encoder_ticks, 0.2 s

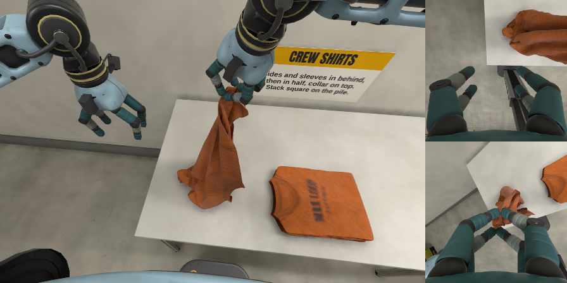R joints 124 27 -98 109 -77 73 22, 444 4 1373, 34 20 -92, -44 -83 -35, 0, tips 19 -1 129, 19 14 130, -19 7 128, -19 -7 127. L joints 86 66 -70 123 -82 104 -32, 390 245 1286, 0 0 -100, 0 -100 0, 70, tips 19 43 131, 19 -43 131, -19 -43 131, -19 43 131. Torso joints 940. Base. Head 6 54. Camera 127 9 1630, 58 6 -82, 10 -100 0
3460,2359,938,3288,1173,2883,2300,0,19,-1,129,19,14,130,-19,7,128,-19,-7,127,3026,2801,1250,3449,1110,3236,1679,70,19,43,131,19,-43,131,-19,-43,131,-19,43,131,940,0,0,2048,2112,2667

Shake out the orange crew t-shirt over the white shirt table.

3497,2386,971,3297,1140,2865,2308,0,19,24,110,19,-28,99,-19,-26,102,-19,26,102,3026,2801,1251,3450,1110,3237,1680,70,19,43,131,19,-43,132,-19,-43,132,-19,44,131,940,0,0,2048,2112,2667
